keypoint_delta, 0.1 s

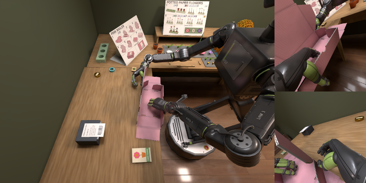R 31 699 644, 17 46 -87, -98 3 -17, 19, tips 7 32 122, 21 65 126, 4 66 125, -12 66 121, -28 69 109. L 162 741 471, 1 98 18, 70 12 -70, 96, tips 15 8 123, 21 -106 124, 3 -103 125, -13 -107 122, -28 -104 102. Base. Camera 1533, 2 77 63, 100 -2 0

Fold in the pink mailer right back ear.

R509506484479486488490486495t508501502i500496500m500496500r500496500l500495500 L500509502505495499511504494t500499500i501501500m501492501r500500500l500500500 B500500500
